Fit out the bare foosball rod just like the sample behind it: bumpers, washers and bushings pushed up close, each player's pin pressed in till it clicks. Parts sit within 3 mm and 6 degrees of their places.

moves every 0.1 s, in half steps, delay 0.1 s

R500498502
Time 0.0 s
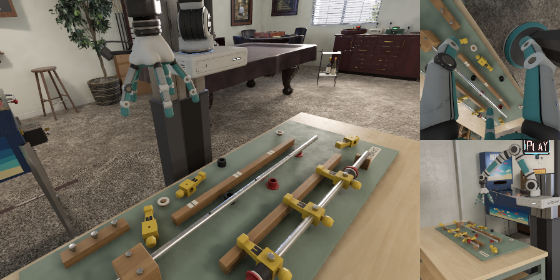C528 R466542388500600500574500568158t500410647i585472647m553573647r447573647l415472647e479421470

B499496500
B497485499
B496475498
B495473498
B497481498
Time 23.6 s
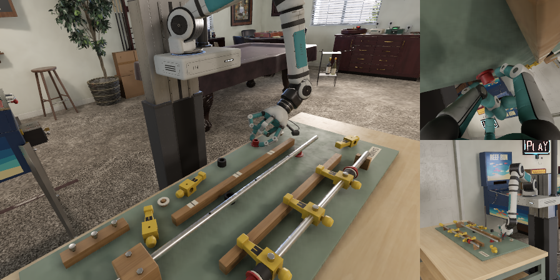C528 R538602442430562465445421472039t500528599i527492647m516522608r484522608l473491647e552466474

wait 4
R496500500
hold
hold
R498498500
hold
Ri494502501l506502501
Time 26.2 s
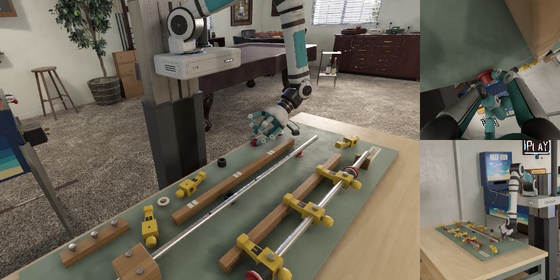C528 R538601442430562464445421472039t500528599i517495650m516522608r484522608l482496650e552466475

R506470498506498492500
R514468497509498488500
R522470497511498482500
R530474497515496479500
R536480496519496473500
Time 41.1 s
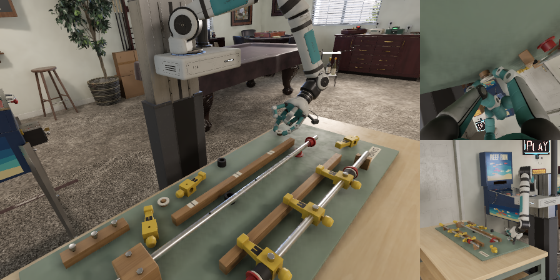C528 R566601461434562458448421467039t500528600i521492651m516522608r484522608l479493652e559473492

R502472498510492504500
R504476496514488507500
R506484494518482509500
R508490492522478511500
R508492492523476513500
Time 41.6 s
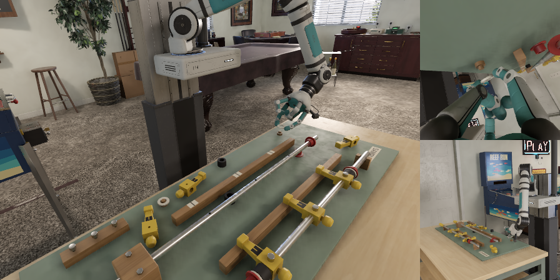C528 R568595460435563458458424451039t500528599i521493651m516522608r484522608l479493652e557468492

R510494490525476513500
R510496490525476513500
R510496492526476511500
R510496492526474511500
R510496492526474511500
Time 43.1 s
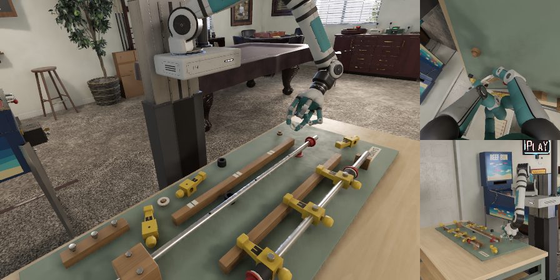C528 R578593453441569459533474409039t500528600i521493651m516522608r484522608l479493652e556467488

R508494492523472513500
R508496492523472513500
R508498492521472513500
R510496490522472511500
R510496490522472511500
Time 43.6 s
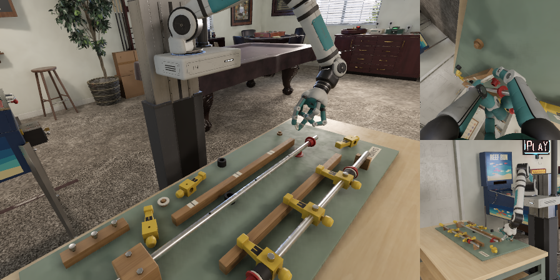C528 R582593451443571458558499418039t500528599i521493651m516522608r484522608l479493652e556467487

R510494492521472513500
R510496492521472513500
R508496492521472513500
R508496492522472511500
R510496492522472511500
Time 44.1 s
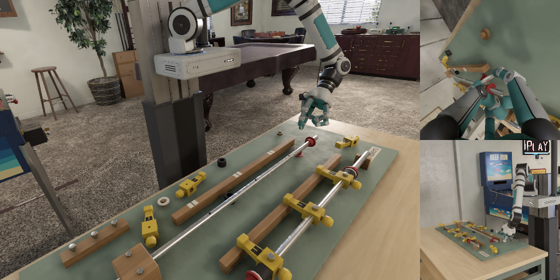C528 R585592449445573459575522438039t500528599i521493651m516522608r484522608l479493652e556467486

R510496492521472513500
R510496492521472513500
R510496492522472511500
R510496490520470511500
R508496490519470513500
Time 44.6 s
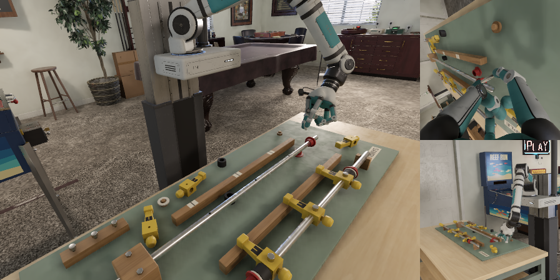C528 R589592447448575459585541466039t500528600i521493651m516522608r484522608l479493652e555468485

R508496492519470513500
R510496492520470511500
R510496490520470511500
R508496490519472513500
R508496492519470513500
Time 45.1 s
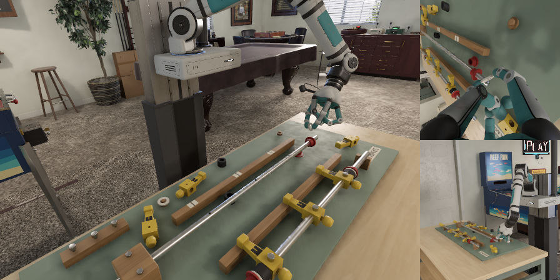C528 R592591444450576459584554498039t500528599i521493651m516522608r484522608l479493652e555468484

R510498492519470513500
R510500492517470513500
R510506492518470511500
R510510492518470511500
R508512490518470511500
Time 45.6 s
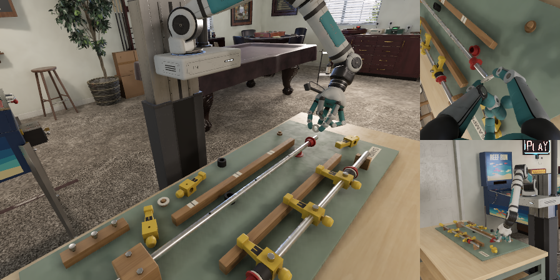C528 R595592442453578459573561531039t500528600i521493651m516522608r484522608l479493652e556469483

R504516490516474511500
R502518490512480509500
R498518492508484506500
R496516494506488504500
R494510496
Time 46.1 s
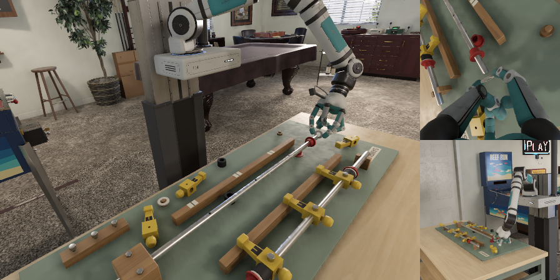C528 R597597440454578458559562551039t500528599i521493651m516522608r484522608l479493652e557473482

R494506496
hold
hold
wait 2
R498498500502500500500
hold
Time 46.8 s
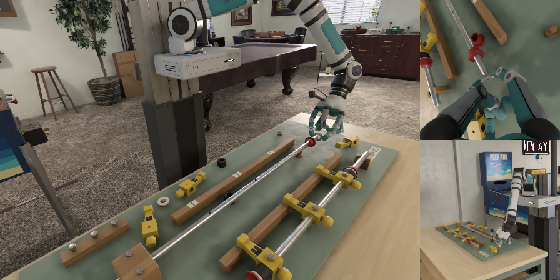C528 R596599439454579458558562553039t500528599i521493651m516522608r484522608l479493652e557474481

hold
hold
R496498500
R494496500500500498500
R492496498502500496500
R490496496504500494500
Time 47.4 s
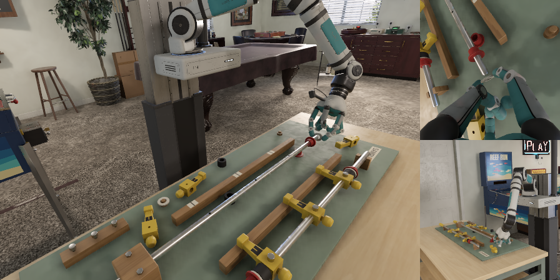C528 R596599439454579459559561553039t500528600i521493651m516522608r484522608l479493652e557474481

R490496496
R490496496502498498500
R490498494
R492498494
R492498494
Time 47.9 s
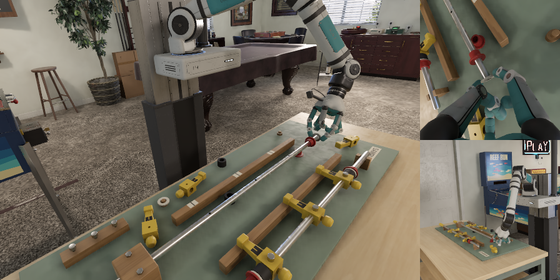C528 R594599438457581460560558555039t500528599i521493651m516522608r484522608l479493652e556471479

R492498496
hold
hold
hold
hold
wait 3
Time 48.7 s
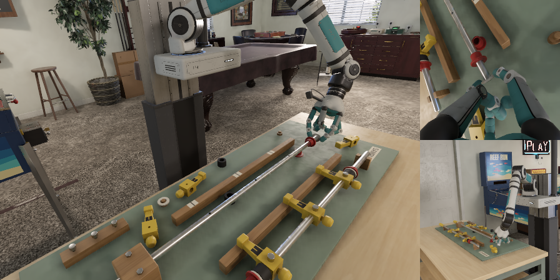C528 R594599437457581460560558555039t500528599i521493651m516522608r484522608l479493652e555471479

R498496500
hold
hold
hold
R496496500
hold
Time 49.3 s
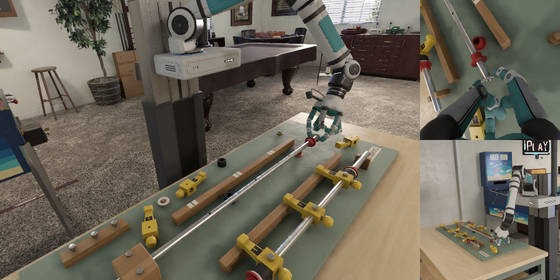C528 R594598437457581461560558555039t500528600i521493651m516522608r484522608l479493652e555471479

hold
hold
hold
hold
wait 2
Ri506498500l495498500
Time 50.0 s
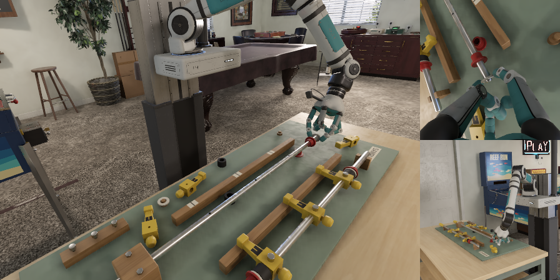C528 R593598437457581461560558555039t500528600i521493651m516522608r484522608l479493652e555470479

Rl494498500
Ri506498500l494498500
Ri506498499l495498499
Rl496499499
Rl496499499
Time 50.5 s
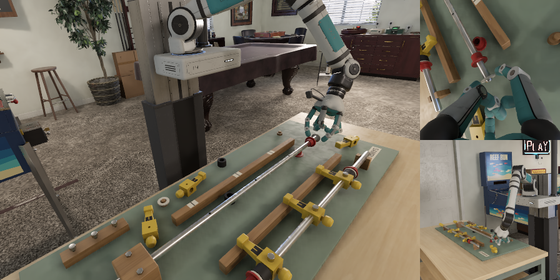C528 R593598437457581460560558555039t500528599i528491651m516522608r484522608l472491651e555470479

Ri500500498l498500498
Rl500500498
Ri498500498l501500498
Ri498500498l502501498
hold
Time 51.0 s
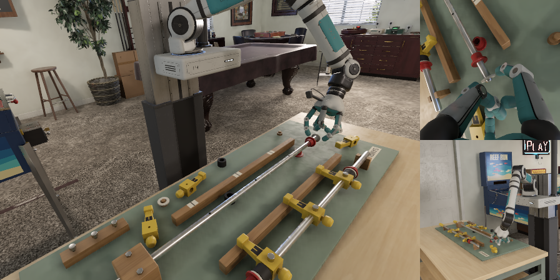C528 R593598437457581460560558555039t500528600i528491648m516522608r484522608l471491648e555470479

hold
R496494500
R496488500
R498478500500502498500
R496472498500504498500
R494470496500508496500
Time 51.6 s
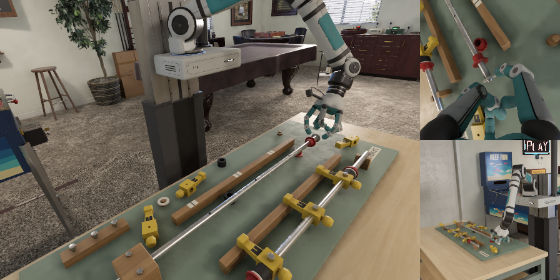C528 R593596437457581461560558555039t500528599i527491647m516522608r484522608l473492647e554468479

R490472496500512492500
R486476493501516488500
R484480491499522484500
R480486489499526482500
R478492489501530480500
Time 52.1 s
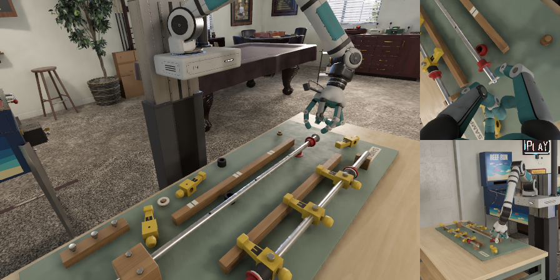C528 R591590435460585466572552546039t500528600i527491647m516522608r484522608l473492647e550461477

R479496487501532478500
R479496487499530478500
R477494487499530478500
R478494489501530478500
R478496489501532478500
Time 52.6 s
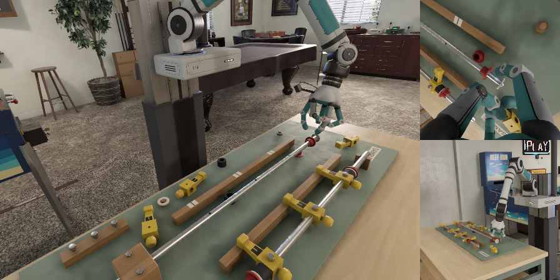C528 R586589432469592476590537523039t500528599i527491647m516522608r484522608l473492647e544454472

R476496489501532478500
R477494487499530478500
R479496487499530478500
R478496489501530478500
R476496489501530478500
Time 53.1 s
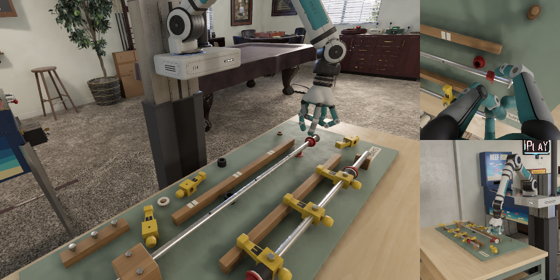C528 R582589429482597483598517496039t500528600i527491647m516522608r484522608l473492647e537447469

R476498489499530478500
R478500489499532478500
R478502489501532478500
R477502487501530478500
R476504489499530478500
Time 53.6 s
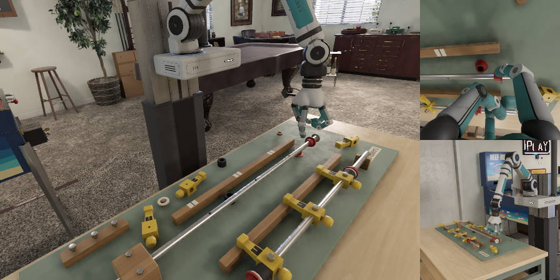C528 R577589426498599486594498467039t500528599i527491647m516522608r484522608l473492647e530442465

R478506489499530478500
R478512489501530480500
R478516491501528480500
R480518491499524482500
R484516493499518486500
